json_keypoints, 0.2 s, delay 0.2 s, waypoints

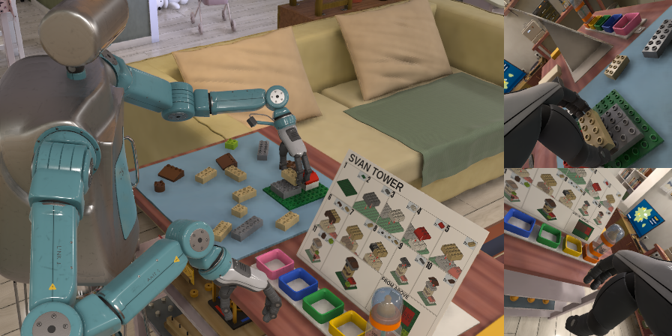R 385 -321 948, 0 0 -100, 100 0 0, 57, tips 15 10 124, 21 83 125, 4 83 125. L 563 336 865, 0 0 -100, -51 86 0, 58, tips 15 -10 124, 22 -83 125, 5 -84 125. Base. Camera 308 -1316 1852, 7 86 -50, 100 -8 1
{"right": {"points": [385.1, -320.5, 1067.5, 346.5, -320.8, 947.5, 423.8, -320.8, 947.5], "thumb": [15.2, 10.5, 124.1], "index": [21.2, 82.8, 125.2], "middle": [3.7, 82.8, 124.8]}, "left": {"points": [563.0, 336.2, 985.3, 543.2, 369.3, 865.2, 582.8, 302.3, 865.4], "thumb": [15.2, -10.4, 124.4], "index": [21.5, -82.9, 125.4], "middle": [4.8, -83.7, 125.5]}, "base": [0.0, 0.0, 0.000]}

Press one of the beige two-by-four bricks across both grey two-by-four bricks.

{"right": {"points": [385.2, -321.9, 1067.2, 346.1, -321.7, 947.2, 424.1, -321.8, 947.2], "thumb": [15.4, 10.0, 124.1], "index": [21.1, 82.9, 125.2], "middle": [3.7, 83.0, 124.8]}, "left": {"points": [556.9, 335.0, 979.3, 542.2, 362.2, 859.0, 574.0, 306.7, 859.6], "thumb": [17.2, -36.9, 120.4], "index": [20.5, -66.5, 123.7], "middle": [3.9, -75.3, 124.1]}, "base": [-0.1, 0.1, 0.000]}
